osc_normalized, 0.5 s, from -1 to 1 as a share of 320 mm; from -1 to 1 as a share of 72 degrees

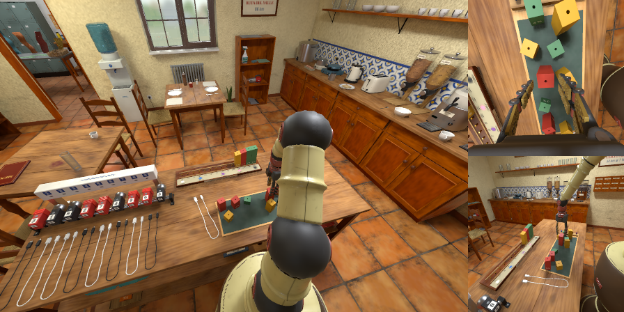R 373 -396 138, -1 0 -100, -88 47 1, 58. Base. Camera 41 136 947, 58 -45 -68, -61 -79 0

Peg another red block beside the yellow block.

[-0.002, 0.000, -0.069, 0.000, 0.000, 0.000, 0.12, 0.000, 0.000, 0.000]
